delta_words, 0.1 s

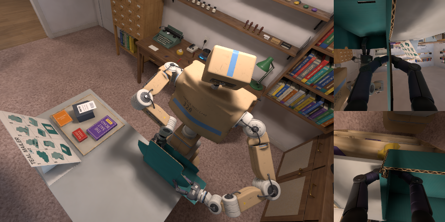R 79 1011 436, -16 99 -6, 79 8 -61, 5, tips 0 -13 144, 0 8 141. L 187 912 201, -78 35 52, -57 -5 -82, 0, tips 0 6 144, 0 -7 145. Base. Camera 1932, 12 79 59, 99 -15 0

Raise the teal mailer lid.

R left 1 near 1 tipaway 0 close 5t500524488i500478489 L right 1 down 6 away 1 tipright 1t500476485i500533479 B500500500
